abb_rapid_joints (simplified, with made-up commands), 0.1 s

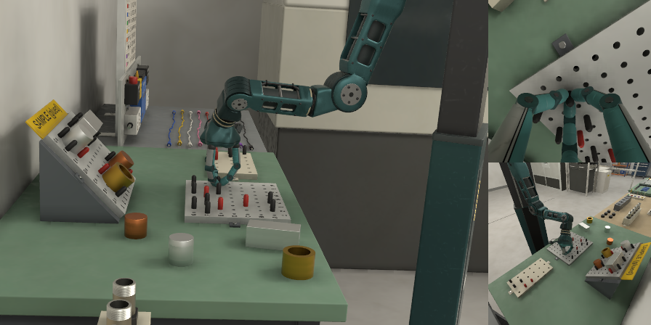R joints -35 11 84 -38 -81 -109, 436 165 34, 0 0 -100, -82 57 0, 6, tips 0 -11 151, 10 6 151, -10 6 151. Torso joints 811. Base. Camera -238 1686 499, 36 -90 -24, -92 -38 6
MoveAbsJ [-34.7,10.6,84.4,-37.8,-80.9,-108.9], v10, fine, tool0;
g_MoveTo 5.8;
Set_thumb [0.0,-10.8,151.1];
Set_index [9.9,5.7,150.9];
Set_middle [-9.8,5.7,151.3];
Set_torso [811.4];
Set_base [0.0,0.0,0.0];

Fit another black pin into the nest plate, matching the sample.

MoveAbsJ [-34.7,10.6,84.3,-37.8,-80.8,-108.8], v10, fine, tool0;
g_MoveTo 2.9;
Set_thumb [0.0,4.3,142.0];
Set_index [-9.1,-6.3,137.9];
Set_middle [10.2,-7.3,136.3];
Set_base [0.1,0.0,0.0];
